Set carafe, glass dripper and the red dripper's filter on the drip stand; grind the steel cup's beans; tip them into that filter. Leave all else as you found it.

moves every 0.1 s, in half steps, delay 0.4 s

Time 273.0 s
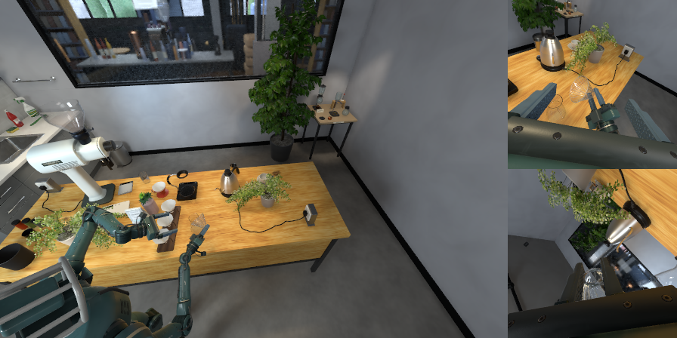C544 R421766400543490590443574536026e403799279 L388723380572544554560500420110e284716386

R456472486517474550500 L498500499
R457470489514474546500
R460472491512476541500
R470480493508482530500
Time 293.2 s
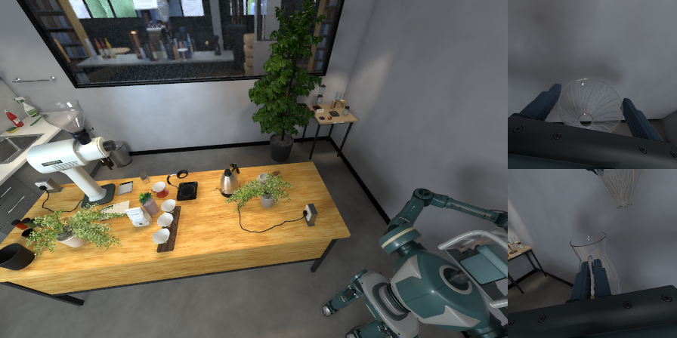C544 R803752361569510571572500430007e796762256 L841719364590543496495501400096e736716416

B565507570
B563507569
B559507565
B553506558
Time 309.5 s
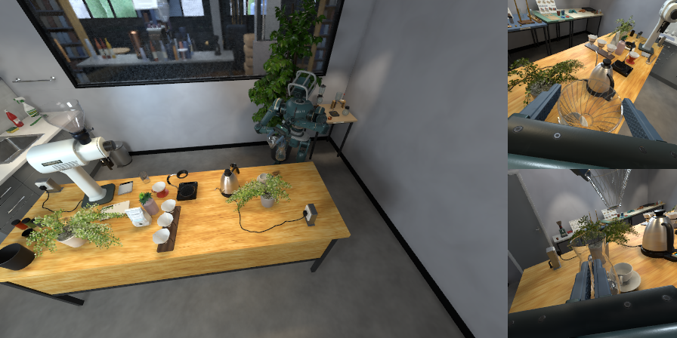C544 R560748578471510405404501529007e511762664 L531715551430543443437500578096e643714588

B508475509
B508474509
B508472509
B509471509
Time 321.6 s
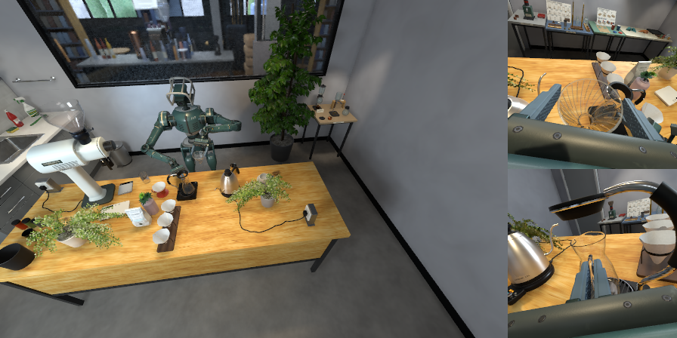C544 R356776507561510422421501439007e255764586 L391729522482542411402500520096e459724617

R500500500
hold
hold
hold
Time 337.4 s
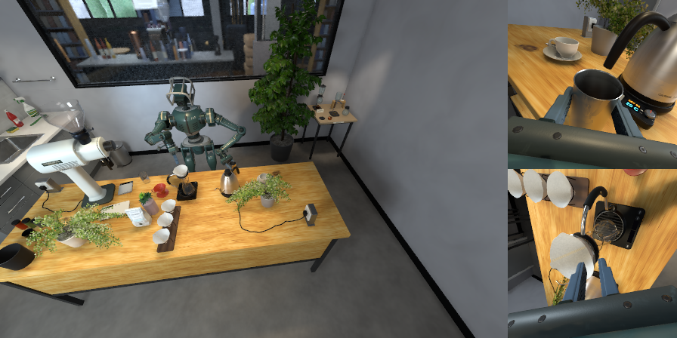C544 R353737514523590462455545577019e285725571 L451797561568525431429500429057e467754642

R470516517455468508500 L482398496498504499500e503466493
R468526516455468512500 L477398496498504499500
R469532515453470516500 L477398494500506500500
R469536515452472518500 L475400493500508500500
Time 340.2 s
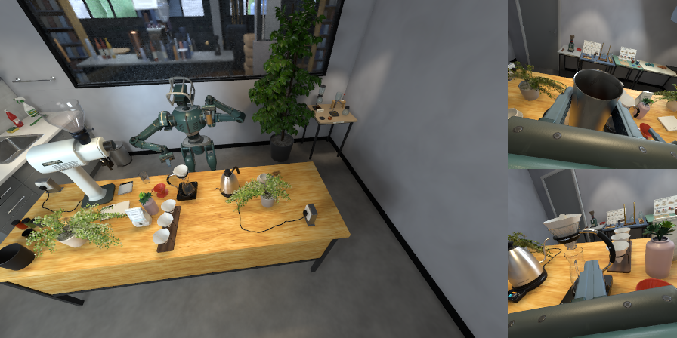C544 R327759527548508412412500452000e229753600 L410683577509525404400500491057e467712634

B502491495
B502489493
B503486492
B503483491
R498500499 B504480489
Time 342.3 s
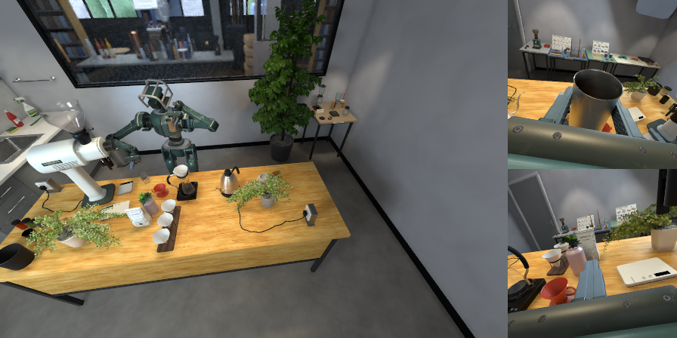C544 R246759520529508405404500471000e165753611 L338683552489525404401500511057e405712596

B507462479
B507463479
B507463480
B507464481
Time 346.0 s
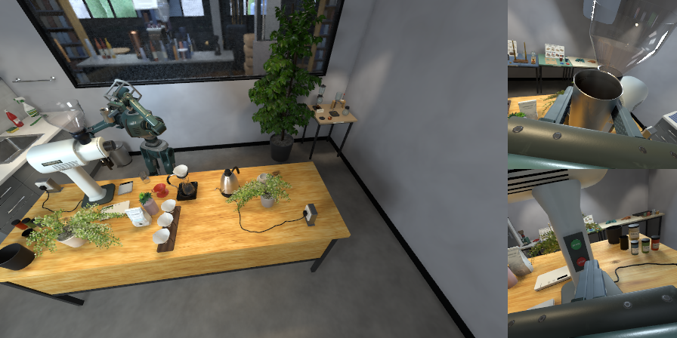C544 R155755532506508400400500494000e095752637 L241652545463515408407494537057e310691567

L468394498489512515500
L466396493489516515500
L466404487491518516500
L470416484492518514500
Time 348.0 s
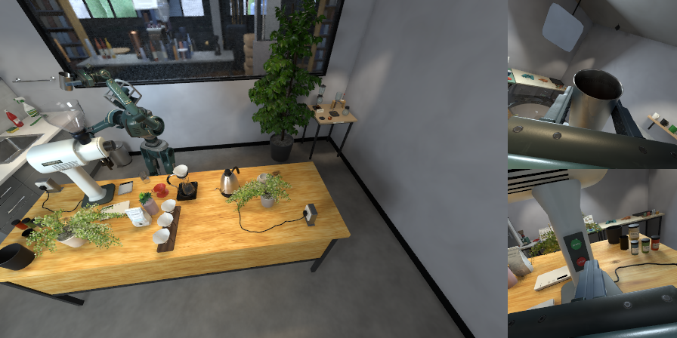C544 R155755531506508400400500494000e095752637 L214596534441486421431458559057e276672572

L498498495531510547500
L505504498533512544500
L507508499532512541500
L507508499533510539500
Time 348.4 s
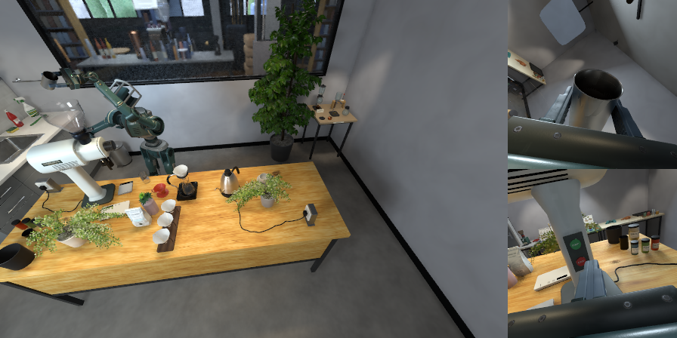C544 R155755531506508400400500494000e095752637 L205593525442481421456426550057e267672573

L510506498531508538500e506502496
L508508497530508536500
L511508496529508533500
L509508495528508530500
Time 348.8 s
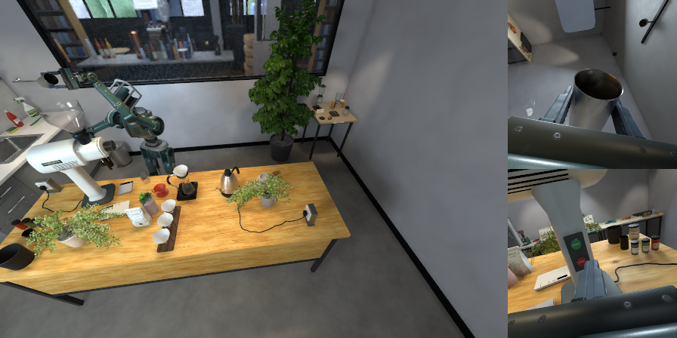C544 R155755531506508400400500494000e095752637 L205594524441481421488406532057e266674572

L509506495527508528500
L509506495525506527500
L509504495525504527500
L510506493524504529500
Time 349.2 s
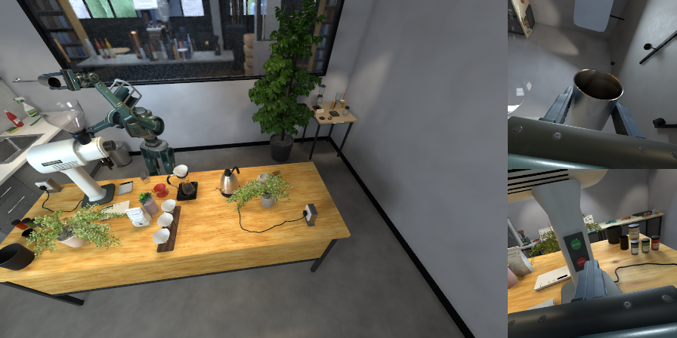C544 R155755531506508400400500494000e095752637 L208595524442483421515402510057e267674571

L511506494524506529500
L512508492524506529500
L512510492522504528500
L510510493521504525500
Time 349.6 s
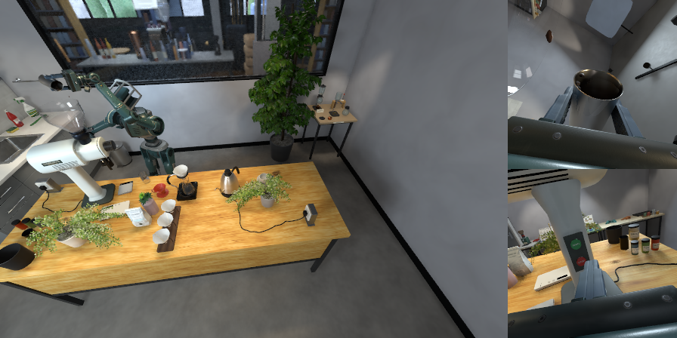C544 R155755531506508400400500494000e095752637 L209597523441487420535407489057e266675570

L508508493519504522500
L507506494514502517500
L505504498508502510500
L503502499505500504500
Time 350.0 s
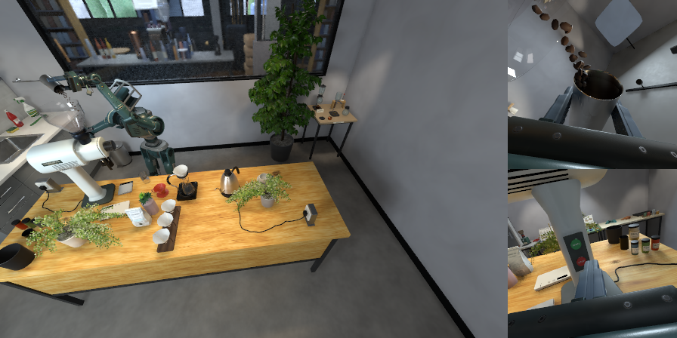C544 R155755532506508400400500494000e095752637 L211598521441488420551418474057e267676569

hold
L497500501500500500500
hold
hold
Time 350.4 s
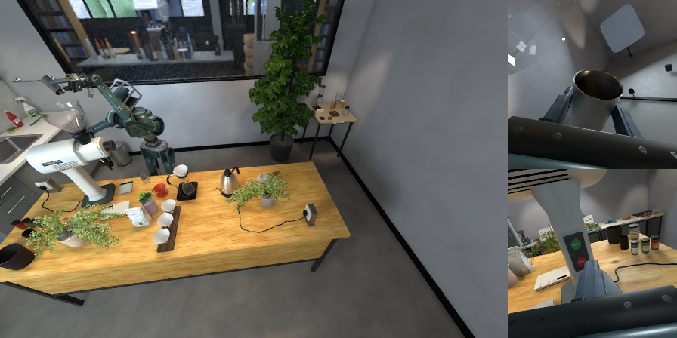C544 R155755531506508400400500494000e095752637 L213600520441490420561429464057e267678568

hold
hold
hold
hold
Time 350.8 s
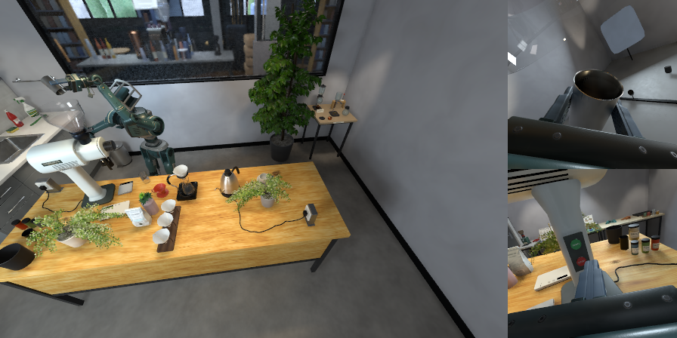C544 R155755532506508400400500494000e095752637 L213600520441490420561429464057e267678568

R501500494 L500494504494500493500
R505500485 L498490510485498484500
R511500472 L496482518474496470500
R516500461 L495476524464492459500
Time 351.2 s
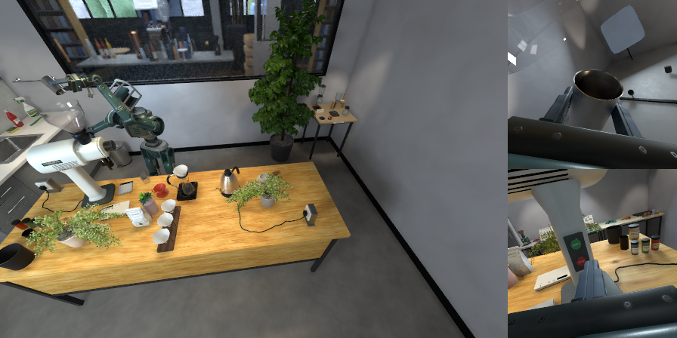C544 R155755532506508400400500494000e095752637 L213600520441490420561429464057e267678568

R519500454 L496470529458490452500
R519500449 L496470533455490449500
R519500449 L499474537454490446500
R519500449 L507482538452488445500
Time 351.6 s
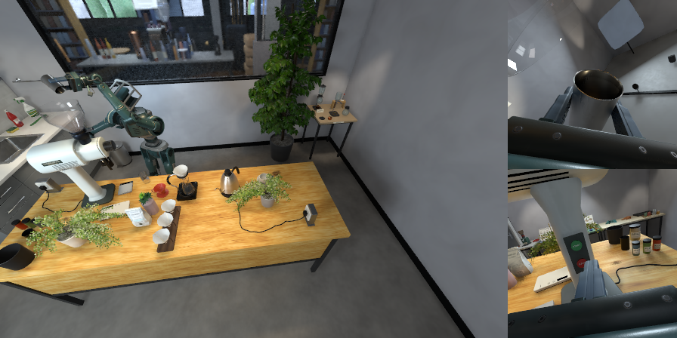C544 R156755527506508400400500494000e098753632 L212597523441488420549416476057e267675570

R520502452 L514492542452488445500
R517500457 L521500545455488444500
R512500468 L525504547457486445500
R506500481 L525508547457486445500
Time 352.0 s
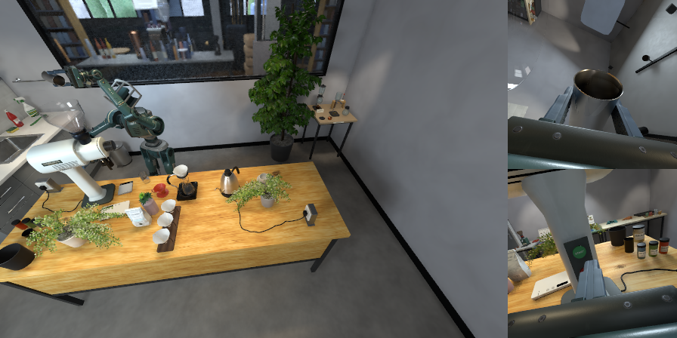C544 R160755516506508400400500494000e103754622 L212591530441484421512401511057e269671574

R503500493 L518520543462488449500
R501500498 L511536538469490457500
L499562530479492469500
L487584523490494478500
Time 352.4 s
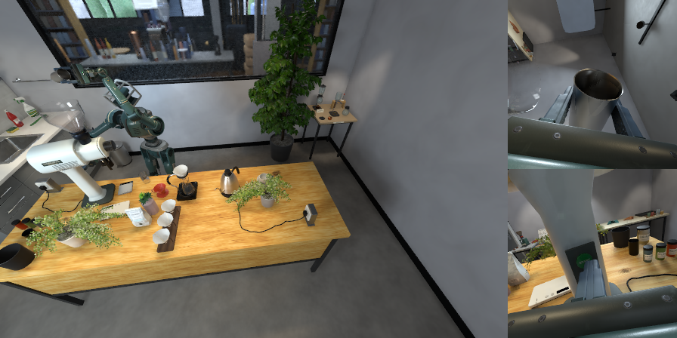C544 R164755507506508400400500494000e107754616 L217591540442481421470415543057e277671573

L482598516496494485500e530538472
L478604514499494488500
L477606512501496489500
L476606509501496489500
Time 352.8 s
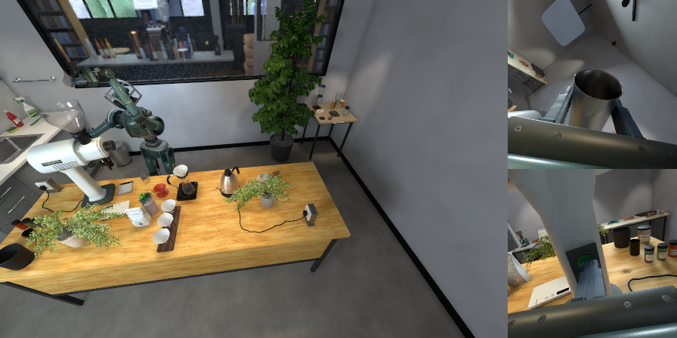C544 R164755507506508400400500494000e108754616 L219599548442481421447436555057e282675570

L475606506501494489500
L476606504501494487500
L477606503500494487500
L478608501500494487500
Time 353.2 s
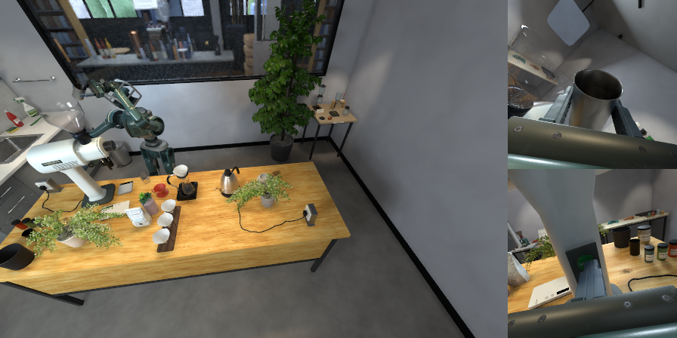C544 R164755507506508400400500494000e107754616 L214624551443485419438444554057e289686563

L479608497501494487500
L478606495501492487500
L480606491502492486500
L481608489502492486500
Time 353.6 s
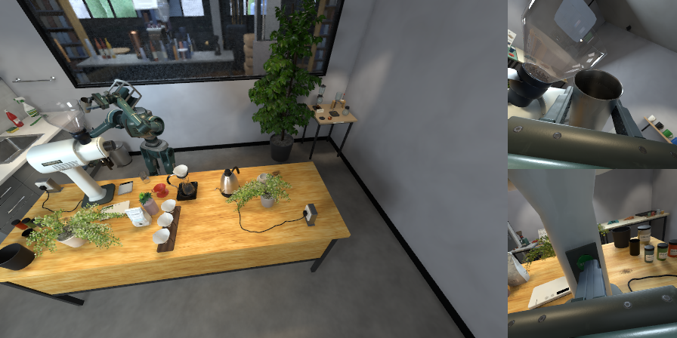C544 R164755507506508400400500494000e107754616 L209647552446489416430450551057e290693558

L484608486500492485500
L485606484501492483500
L489606482503490484500
L493608477503490484500
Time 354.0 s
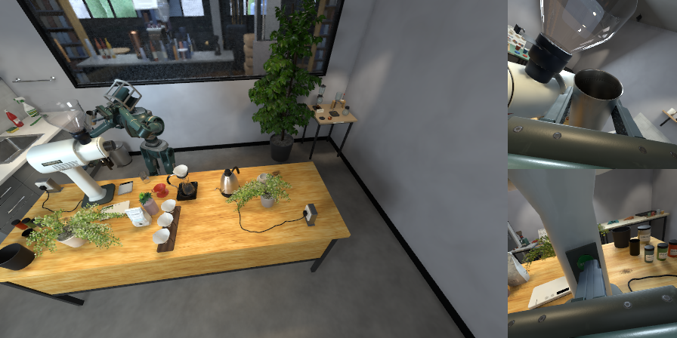C544 R164755507506508400400500494000e107754616 L205668551450494414424456548057e288698556

L498608475503490484500
L505606474504488482500
L510606474504488482500
L514606474506488483500
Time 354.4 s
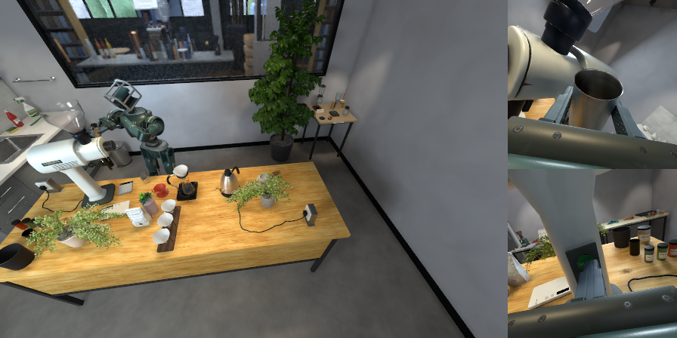C544 R164755507506508400400500494000e107754616 L202691548455500411416465542057e285706553

L524604471506486483500
L532602473506486483500
L540600474507488484500
L546598477507488484500
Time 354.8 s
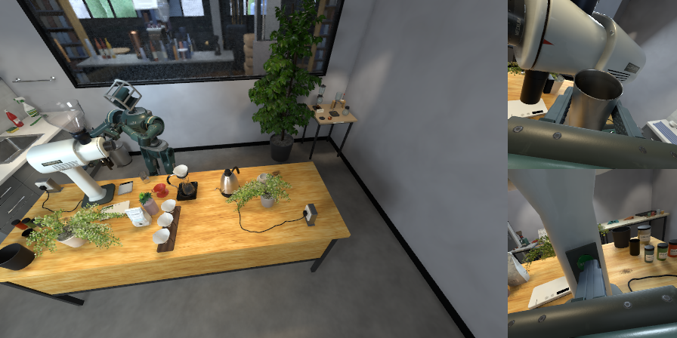C544 R164755507506508400400500494000e107754616 L202715542463507407409476534057e284715550

L553594480507486484500e530534503
Re500500500 L557590482507486485500e532528508
L554576478506488487500
L545562470507490490500
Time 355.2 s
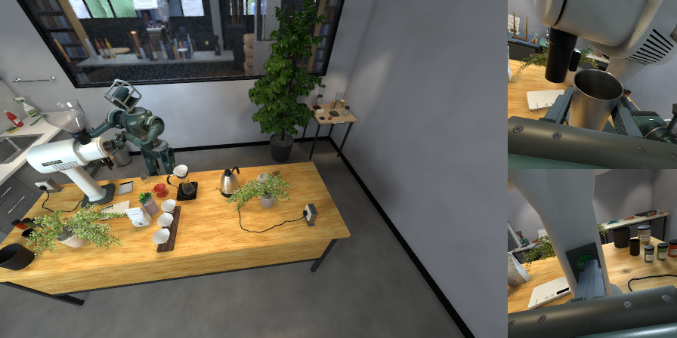C544 R164755507506508400400500494000e107754616 L210741535475516404403488523057e289727550

L528538453505494494500
L510516439
L499500434
L494492436500500500500
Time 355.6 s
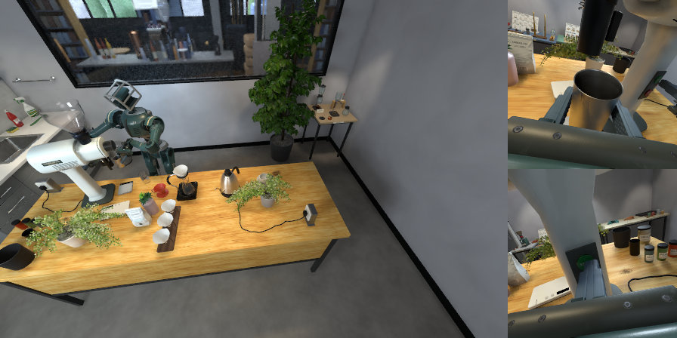C544 R164755507506508400400500494000e107754616 L222759531486522404401498513057e296732551

L494490447
L496490461
L497492477
L499494488
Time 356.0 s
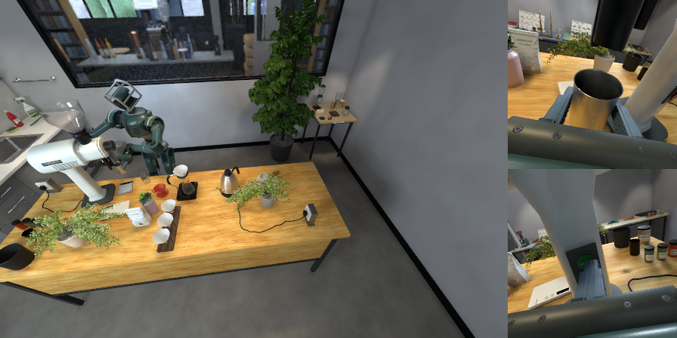C544 R164755507506508400400500494000e107754616 L224762519489524404401499511057e301732553

L498498495
hold
hold
hold
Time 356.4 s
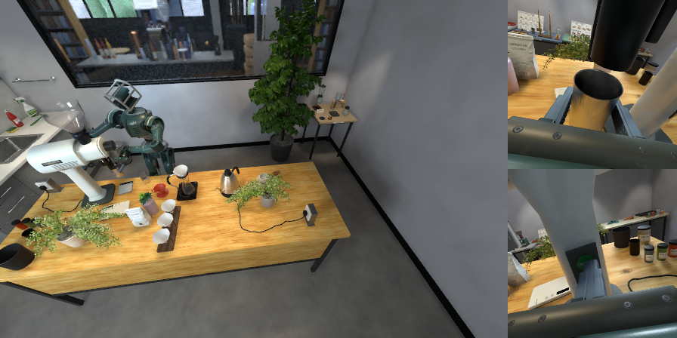C544 R164755507506508400400500494000e107754616 L223761510489524404401500511057e302730553

R501500498
R502500495 L496498500
R503500493 L492498498
R502500490 L494500499
R502500490 L496500498
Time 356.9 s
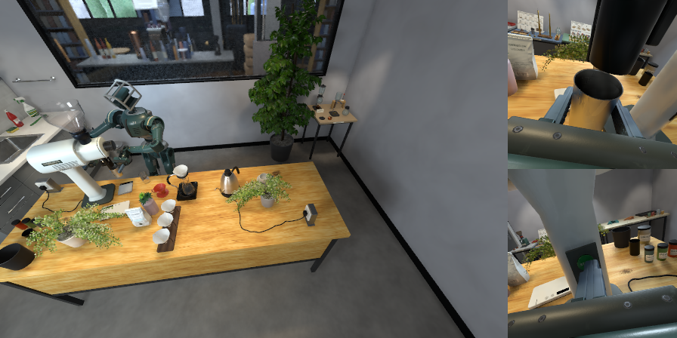C544 R164755507506508400400500494000e108755616 L223760509489524404401500511057e302730553

R503500493
R502500490
R504500486
R501500498
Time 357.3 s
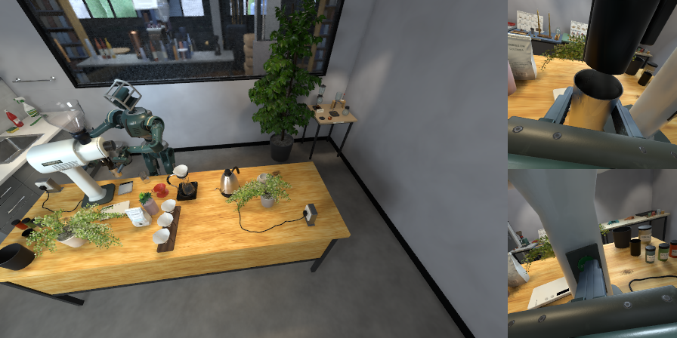C544 R164755505506508400400500494000e109755614 L221760509489524404401500511057e301730553

hold
hold
hold
hold
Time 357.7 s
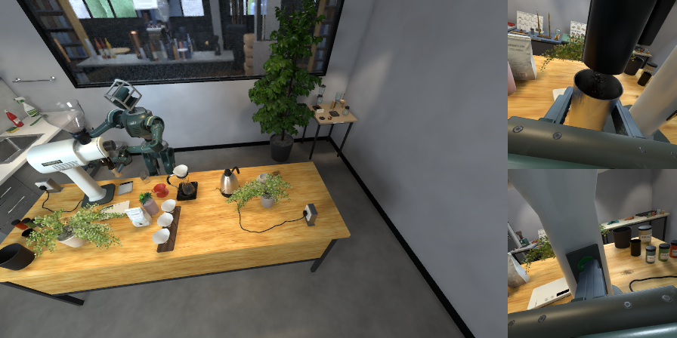C544 R165755505506508400400500494000e109755614 L221760510489524404401500512057e300730553

hold
R498498508
R494502517
R494514517
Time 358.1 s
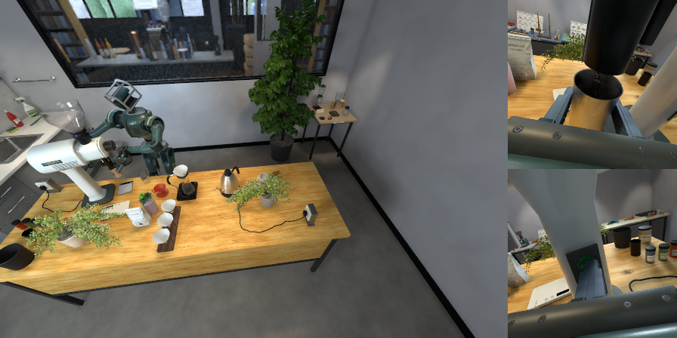C544 R165755505506508400400500494000e109755614 L221760509489524404401500511057e301730553

R494532513
R498548505
R501554498
R502546495
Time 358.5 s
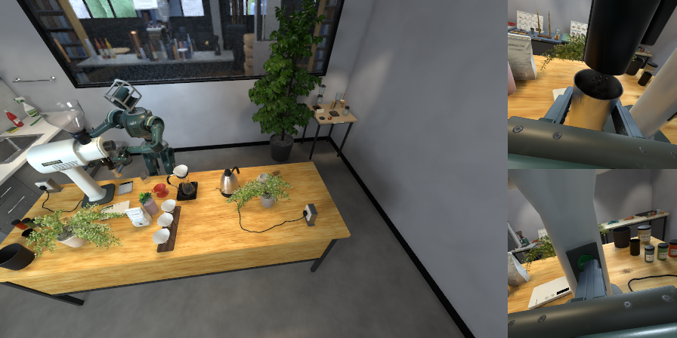C544 R164756508506508400400500494000e107755616 L221760509489524404401500511057e301730553

R502530495500498500500
R501514498
R502504501
hold
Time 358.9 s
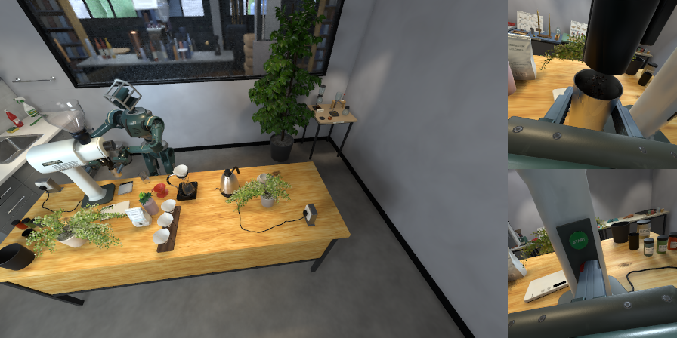C544 R164766508506508400400500494000e109761618 L221760509489524404401500511057e301730553

hold
hold
hold
hold
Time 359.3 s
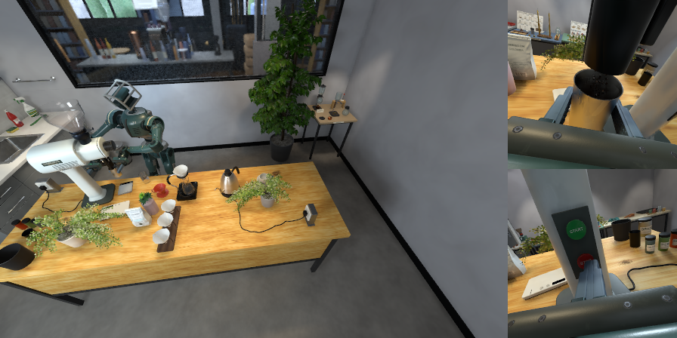C544 R164768507507508401400500493000e109762619 L221760509489524404401500511057e301730553

hold
hold
hold
hold
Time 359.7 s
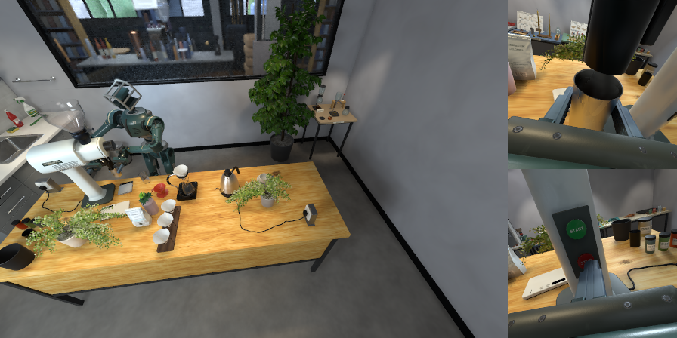C544 R164768507507508401400500493000e109762619 L221760509489524404401500511057e301730553

hold
hold
hold
hold
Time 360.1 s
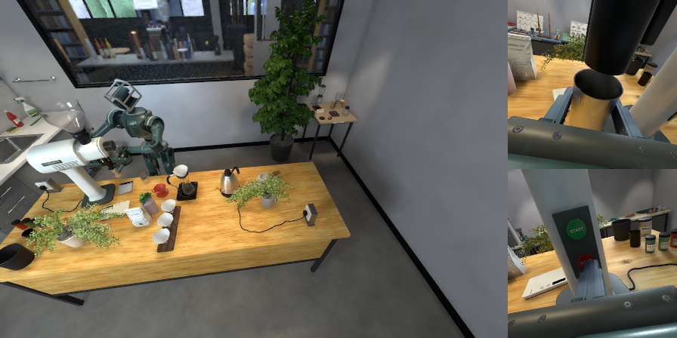C544 R164768507507508401400500493000e109762619 L221760509489524404401500511057e301730553

hold
hold
hold
hold
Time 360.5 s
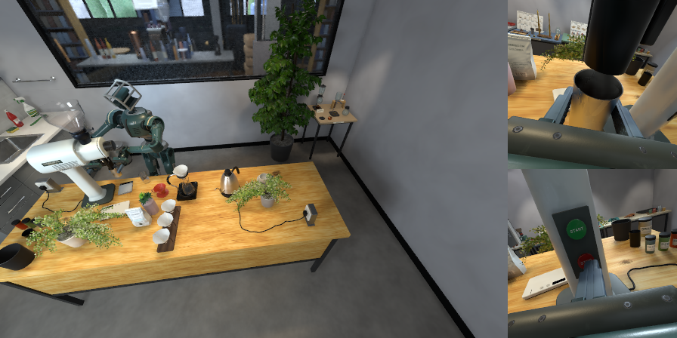C544 R164768507507508401400500493000e109762619 L221760509489524404401500511057e301730553

hold
hold
hold
hold
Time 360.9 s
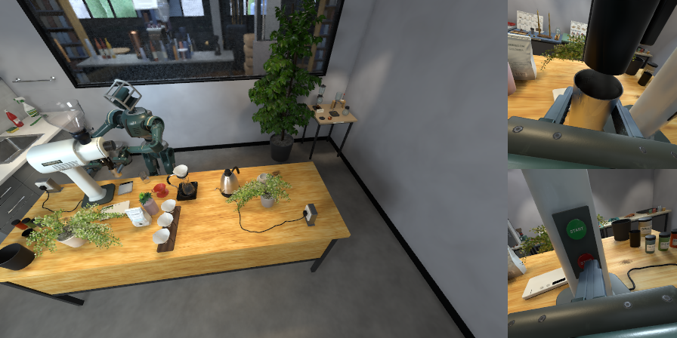C544 R164768507507508401400500493000e109762619 L221760509489524404401500511057e301730553

hold
hold
hold
hold
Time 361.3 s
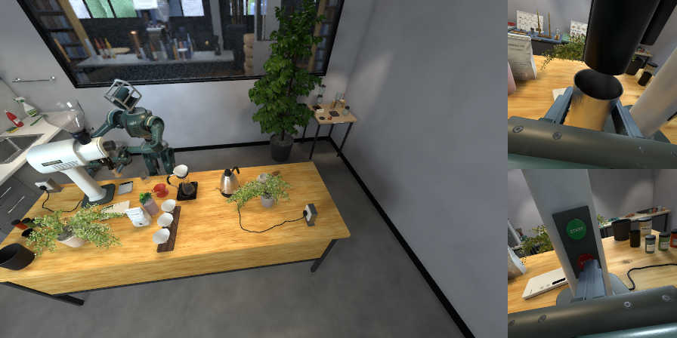C544 R164768507507508401400500493000e109762619 L221760509489524404401500511057e301730553

hold
hold
hold
hold
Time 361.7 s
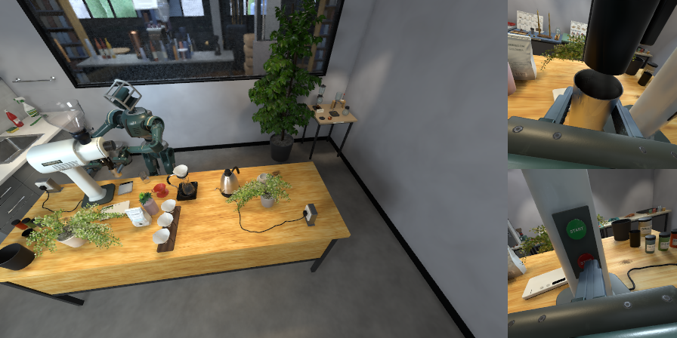C544 R164768507507508401400500493000e109762619 L221760509489524404401500511057e301730553

hold
hold
hold
hold
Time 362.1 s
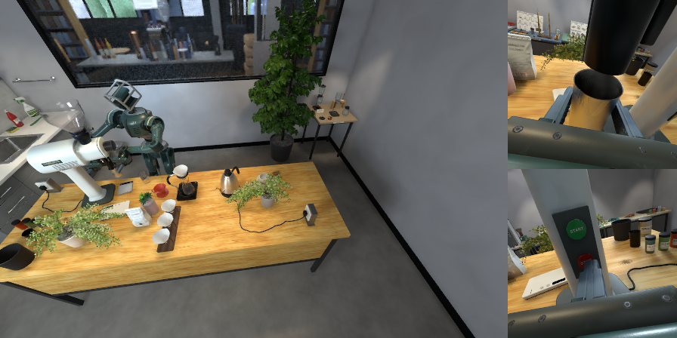C544 R164768507507508401400500493000e109762619 L221760509489524404401500511057e301730553

hold
hold
hold
hold
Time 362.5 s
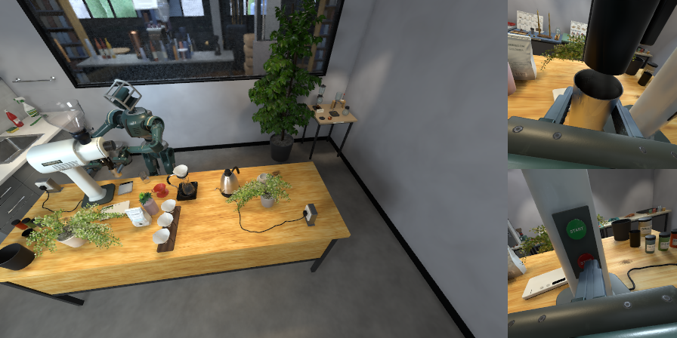C544 R164768507507508401400500493000e109762619 L221760509489524404401500511057e301730553

hold
hold
hold
hold
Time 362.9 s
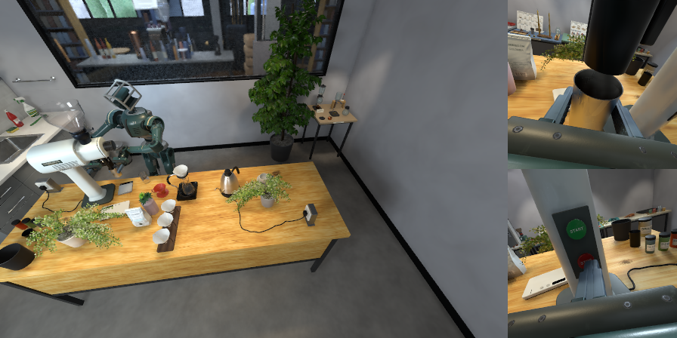C544 R164768507507508401400500493000e109762619 L221760509489524404401500511057e301730553

hold
hold
R500500496
R502500492
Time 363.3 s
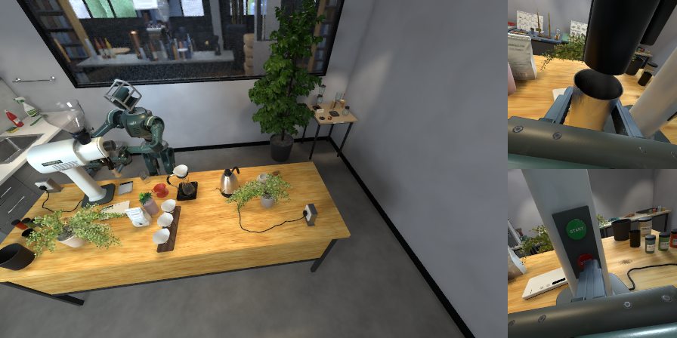C544 R164768507507508401400500493000e109762619 L221760509489524404401500511057e301730553

R504500491
R504500491
R503498493
R503498493
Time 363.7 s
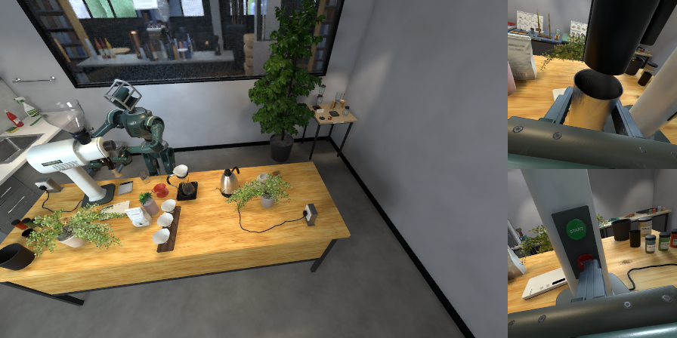C544 R164768506507508401400500493000e110762618 L221760509489524404401500511057e301730553

R503498488
R503498488
R500500500
hold
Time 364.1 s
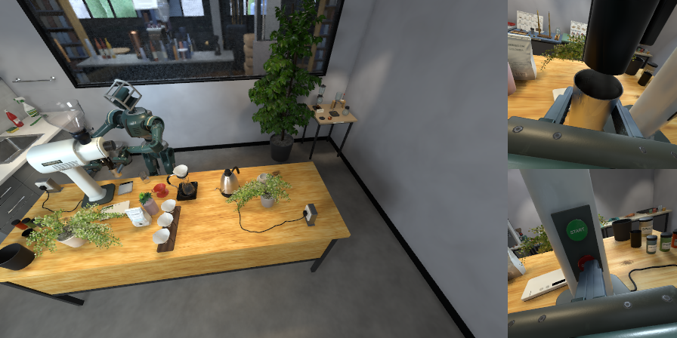C544 R165768505507508401400500493000e111762617 L221760509489524404401500511057e300730553

hold
hold
hold
hold
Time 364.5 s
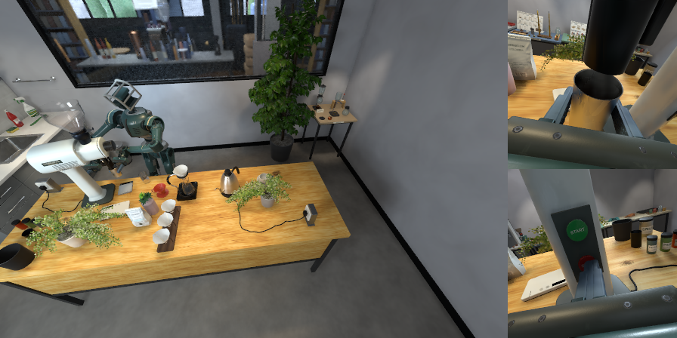C544 R165768505507508401400500493000e111762617 L221760509489524404401500511057e300730553

R497498507
R494498517
R496500514
R498500505
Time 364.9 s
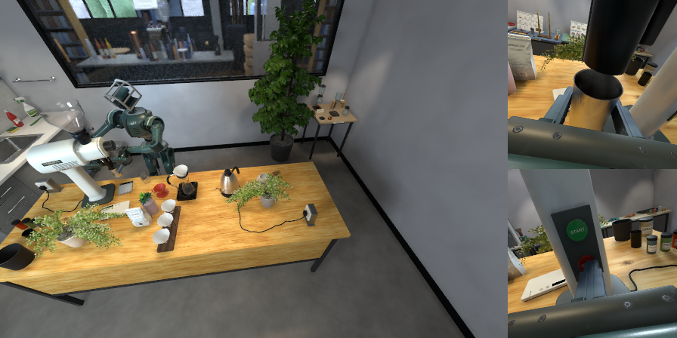C544 R165768505507508401400500493000e111762617 L221760509489524404401500511057e301730553

hold
hold
R497500512 L503502508
R492500527500500500540 L505506518
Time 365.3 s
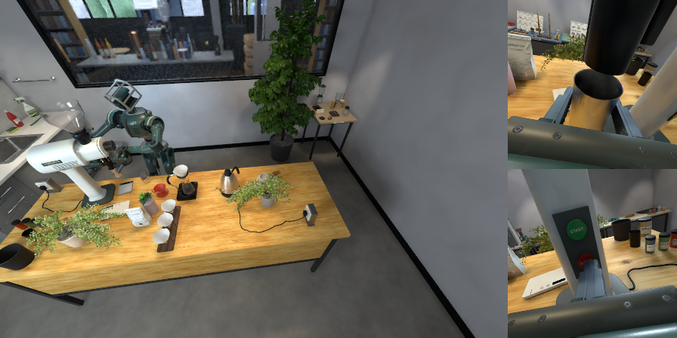C544 R164768507507508401400500493000e109762619 L221760509489524404401500511057e301730553

R488496551500500500540 L508510535
R485492572500500500540 L511512549500498500500
R487486591500500500540 L514512566
R492484600500500500540 L517510574500496500500
